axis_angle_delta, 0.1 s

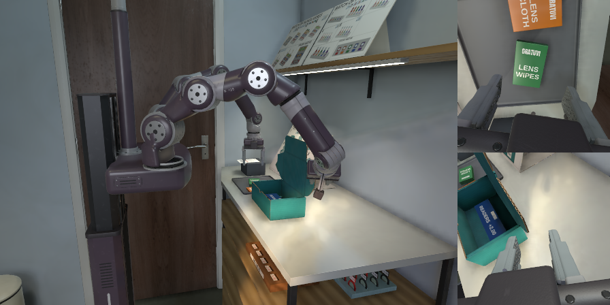R 566 -214 1061, 34 75 -57, 91 -42 -1, 39. L 494 295 998, 0 0 -100, -96 26 0, 80. Base. Camera 62 -1061 1363, 21 95 -22, 98 -22 0

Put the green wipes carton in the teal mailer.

right position: 0.0 0.0 0.0; rotation: -0.91 -0.41 -0.10 0.1
left position: 0.5 0.0 -3.2; rotation: -0.01 0.19 0.98 0.8
base: 0.0 0.0 0.0
